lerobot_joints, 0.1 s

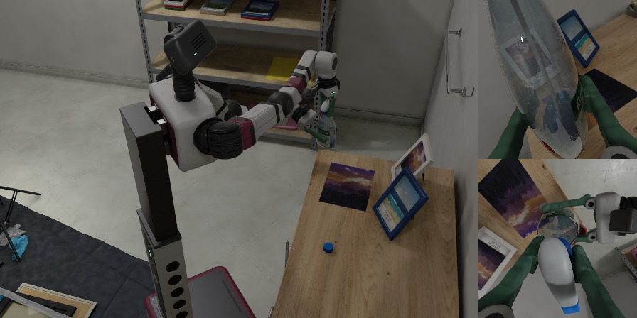R joints 85 -10 34 11 -106 36, 599 -12 1146, 10 0 -99, 8 100 1, 32. L joints 43 3 33 -88 57 -105, 610 -20 1032, 39 -89 -23, -92 -38 -8, 54. Torso joints 872. Camera -368 -1284 2242, 32 69 -65, 89 -45 -3
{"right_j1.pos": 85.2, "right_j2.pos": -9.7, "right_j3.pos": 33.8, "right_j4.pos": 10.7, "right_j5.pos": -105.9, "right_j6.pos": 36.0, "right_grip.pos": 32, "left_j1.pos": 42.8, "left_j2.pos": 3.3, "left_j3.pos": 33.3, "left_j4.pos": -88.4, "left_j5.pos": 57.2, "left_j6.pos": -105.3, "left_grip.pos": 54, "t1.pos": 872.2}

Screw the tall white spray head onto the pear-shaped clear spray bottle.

{"right_j1.pos": 85.2, "right_j2.pos": -9.6, "right_j3.pos": 33.7, "right_j4.pos": 10.8, "right_j5.pos": -106.1, "right_j6.pos": 37.4, "right_grip.pos": 0, "left_j1.pos": 41.3, "left_j2.pos": 2.8, "left_j3.pos": 35.8, "left_j4.pos": -88.8, "left_j5.pos": 55.5, "left_j6.pos": -104.9, "left_grip.pos": 78, "t1.pos": 872.3}
